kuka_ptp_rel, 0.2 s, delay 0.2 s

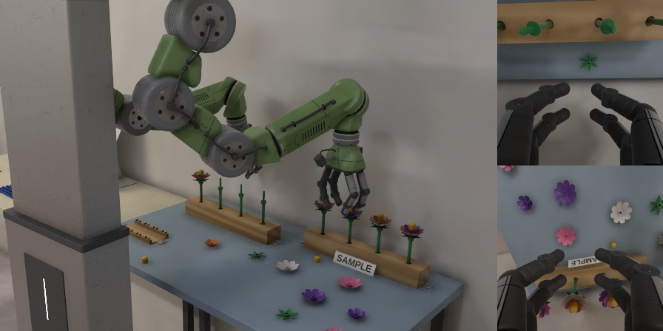R joints 28 -27 64 76 118 150 15, 391 -361 976, 0 0 -100, 24 97 0, 36, tips 18 -26 147, 18 26 147, -18 26 147, -18 -26 147. L joints -16 -6 55 54 145 107 65, 563 64 936, 24 -4 -97, 12 99 -1, 25, tips 18 21 147, 18 -21 147, -18 -21 147, -18 21 147. Torso joints 815. Base. Camera -741 -971 1453, 75 59 -29, 62 -78 1

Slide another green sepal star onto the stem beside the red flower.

R: PTP_REL {A1 0.05, A2 -0.14, A3 0.05, A4 0.13, A5 0.01, A6 0.01, A7 -0.05}
R: GRIP(36.8)
L: PTP_REL {A1 0.58, A2 7.93, A3 -7.95, A4 -6.44, A5 2.04, A6 -3.78, A7 2.92}
